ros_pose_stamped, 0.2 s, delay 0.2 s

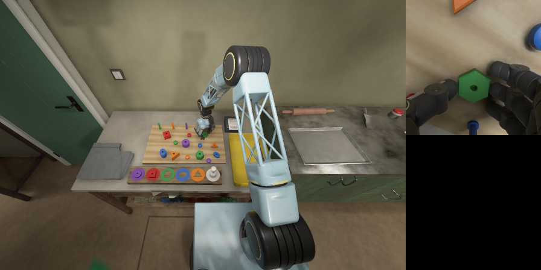R 736 183 39, 0 0 -100, -46 89 1, 41, tips 0 -33 175, 30 29 178, 0 32 178, -30 29 178. Base. Camera 16 203 925, 62 0 -78, 0 -100 0
pose: {position: {x: 0.7363, y: 0.1828, z: 0.0393}, orientation: {x: 0.235, y: -0.972, z: -0.003, w: 0.001}}
gripper: {position: 0.0410}
thumb: {thumb_x: 0.0000, thumb_y: -0.0325, thumb_z: 0.1755}
index: {index_x: 0.0303, index_y: 0.0294, index_z: 0.1775}
middle: {middle_x: 0.0000, middle_y: 0.0318, middle_z: 0.1779}
ring: {ring_x: -0.0303, ring_y: 0.0285, ring_z: 0.1778}
base: {forward: 0.0000, left: 0.0000, turn_left: 0.000}

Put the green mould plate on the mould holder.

pose: {position: {x: 0.7352, y: 0.1833, z: 0.0471}, orientation: {x: 0.236, y: -0.972, z: -0.003, w: 0.003}}
gripper: {position: 0.0247}
thumb: {thumb_x: 0.0000, thumb_y: -0.0278, thumb_z: 0.1746}
index: {index_x: 0.0303, index_y: 0.0276, index_z: 0.1775}
middle: {middle_x: 0.0000, middle_y: 0.0286, middle_z: 0.1781}
ring: {ring_x: -0.0303, ring_y: 0.0267, ring_z: 0.1778}
